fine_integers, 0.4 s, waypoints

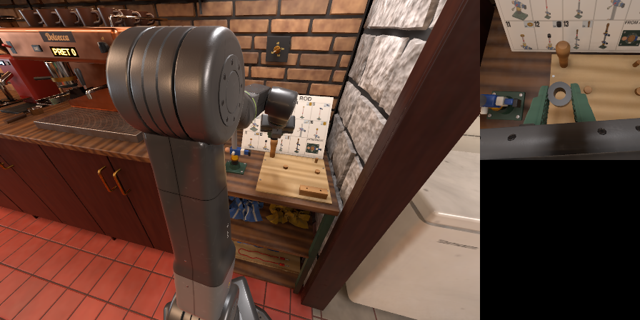R 480 -357 190, 58 -29 -77, -44 -90 0, 28. Base. Camera -86 -28 530, 77 -25 -58, -31 -95 0
47955,-35730,19012,27391,-6373,9978,2786,0,0,0

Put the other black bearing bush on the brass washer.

51765,-29676,32168,27537,-6071,9953,0,3,-2,0
